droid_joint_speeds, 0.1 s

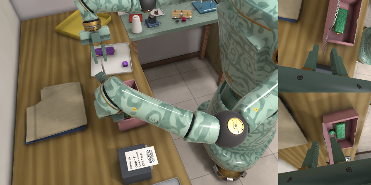R joints 92 22 -48 64 122 -124 -12, 674 -146 182, 1 40 -91, -100 0 -1, 26. L joints 98 25 -63 64 127 -111 -17, 671 124 181, 0 -42 -91, -100 1 0, 26. Torso joints 151. Base. Camera 691 593 824, -14 -63 -77, -96 28 -6

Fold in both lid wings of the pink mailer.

[-0.18, -0.08, 0.01, 0.03, -0.25, 0.21, -0.12, 0.76, -0.15, -0.06, 0.00, 0.00, -0.19, 0.17, -0.09, 0.76, 0.000, 0.000, 0.000, 0.00]
